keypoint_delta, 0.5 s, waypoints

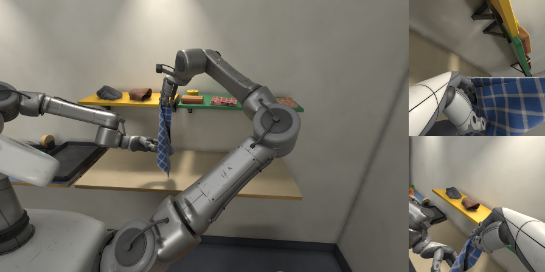R -152 230 791, -32 94 12, -27 -21 94, 0, tips 19 54 132, 28 59 137, 6 47 131, -12 51 132. L -163 422 778, 92 13 -37, -29 -42 -86, 47, tips 13 -19 134, 25 -82 136, 6 -83 136, -11 -83 131. Base. Camera 622, 1 42 91, 100 -2 0

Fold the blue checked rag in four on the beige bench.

R500500500t503529483i492474488m500497498 L501488501495525500499496499t500499500i500500500m500500500r500500500 B500500500
